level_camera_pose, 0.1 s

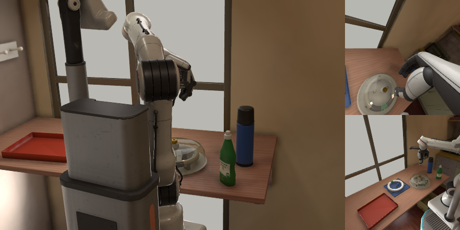R -7 396 1420, 0 100 -1, 94 0 35, 46, tips 21 32 177, 34 100 178, 9 100 178, -14 57 94, -31 56 85. Base. Camera 1433, -1 31 95, 100 3 0
R498599605500600499594500535046t500500500i500500500m500500500r500500500l500500500 B500500500

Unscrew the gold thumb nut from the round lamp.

R498605605500600499598500522046m500500499
